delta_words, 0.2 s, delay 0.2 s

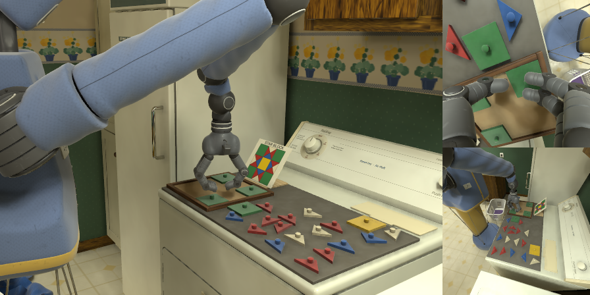R 3 464 1292, 0 100 1, -99 0 -15, 24, tips 0 -24 158, 15 23 160, -15 22 160. Base. Camera 523, 0 25 97, 100 -1 0

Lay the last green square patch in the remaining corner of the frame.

R right 60 down 8 near 33 ccw 8 open 1t500500500i500501500m500500500 B500500500
